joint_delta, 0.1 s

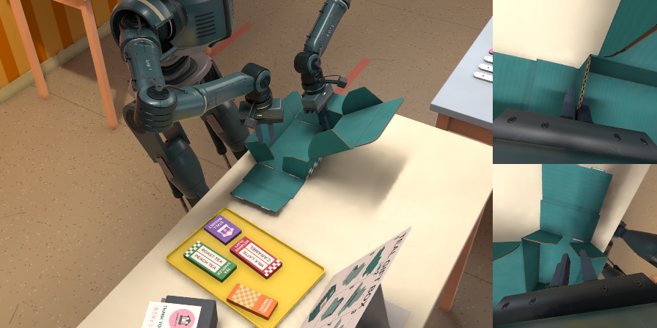R joints 89 47 -104 126 -102 71 -38, 361 -134 116, 7 11 -99, -87 -48 -12, 20. L joints 89 28 -126 113 50 -60 104, 419 113 17, 35 1 -94, 4 -100 0, 3. Torso joints 378. Base. Camera 1030 -1201 1179, -42 61 -68, 84 55 -3

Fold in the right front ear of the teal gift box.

R501474512483534532591500 L490499494488502511492497 B500500500
